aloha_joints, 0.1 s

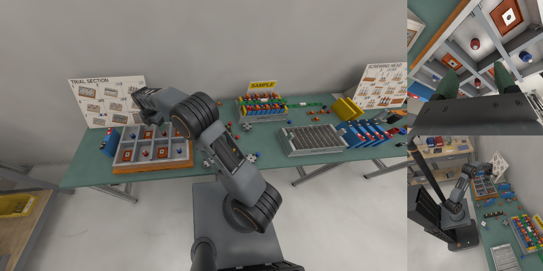R joints -41 45 72 0 62 70, 483 372 151, 1 0 -100, -48 -88 0, 69. Torso joints 522. Base. Head -5 56. Camera 11 160 718, 56 -5 -83, -9 -100 0
[-0.723, 0.786, 1.262, -0.007, 1.088, 1.227, 0.73, 0.522, 0.000, 0.000, 0.000, -0.088, 0.972]

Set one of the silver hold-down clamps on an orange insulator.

[-0.622, 0.773, 1.285, -0.004, 1.076, 0.820, 0.73, 0.522, 0.000, 0.000, 0.000, -0.089, 0.970]
